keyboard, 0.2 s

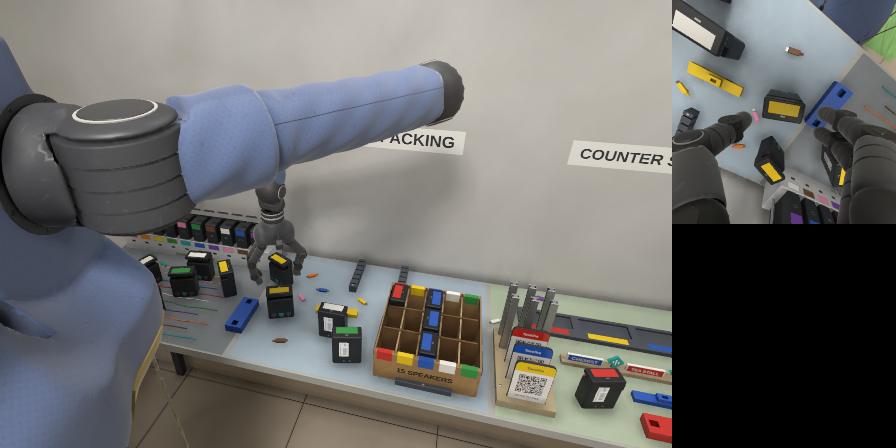R -175 757 996, -1 100 0, -97 -1 -24, 85, tips 0 -55 177, 15 54 179, -15 53 178. Base. Camera 923, -1 51 86, 100 1 0

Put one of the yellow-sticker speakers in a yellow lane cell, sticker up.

> a1 f22 w5 e5
